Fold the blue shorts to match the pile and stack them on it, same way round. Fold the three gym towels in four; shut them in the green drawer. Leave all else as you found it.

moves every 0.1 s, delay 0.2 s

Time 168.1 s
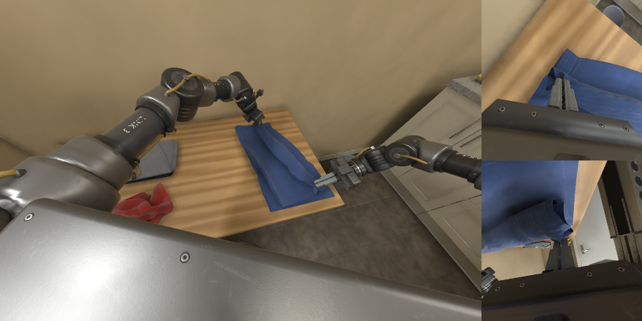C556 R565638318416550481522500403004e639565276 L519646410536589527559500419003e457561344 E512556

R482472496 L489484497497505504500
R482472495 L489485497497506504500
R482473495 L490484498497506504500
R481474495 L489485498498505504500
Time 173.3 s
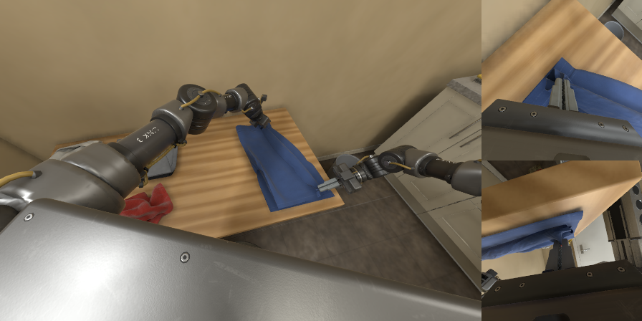C556 R576653319414546480522500403004e634572281 L528654412539584536568500427003e465571340 E512556

R502500500500500500508 L501499500501499499509
R503500500
R503499501500500499517 L502499500501500499510
R503498501 L502499500501500499500
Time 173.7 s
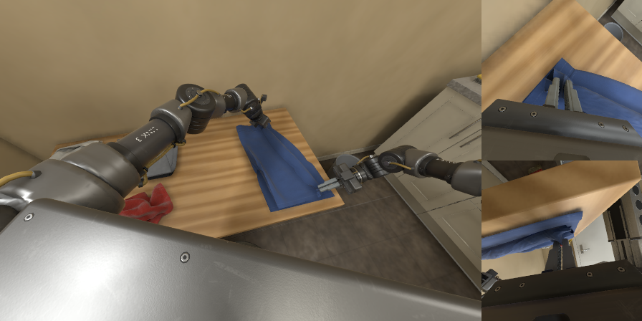C556 R577653319414546480522500403011e634572281 L529654412540584537568500427012e465571340 E512556

R504498501501500500510 L502499500501500499515e497504500
R505498502 L502498500501500499500
R506496502 L501495500501500499500
R507493502500500498500 L500491499501500499500
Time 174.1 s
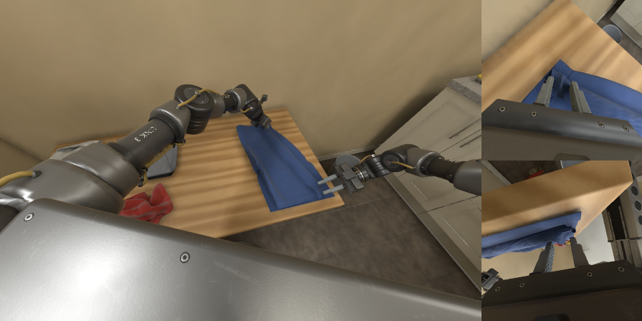C556 R578652320414547480522500403032e634571281 L529653412541583539568500427032e463571341 E512556

R509491502501500496500 L499488498
R510488502501500496500 L498485497500500501500
R511487502501500496500 L497483497499500501500
R511486502501499496500 L498481497
